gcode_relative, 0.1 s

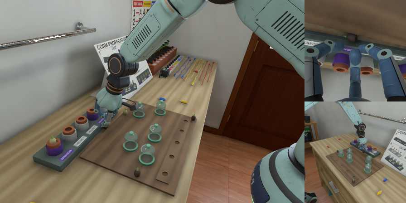R 626 -38 45, 32 4 -95, 23 97 12, 31, tips 0 -33 141, 13 8 147, 19 -11 109. Base. Camera 279 454 481, 26 -83 -49, -93 -35 11

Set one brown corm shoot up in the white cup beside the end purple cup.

G91 G1 X-0.1 Y-0.3 Z-2.6 A0.2 B0.2 C0.0 S29.5
M100 (thumb) 0.0 1.5 -0.5
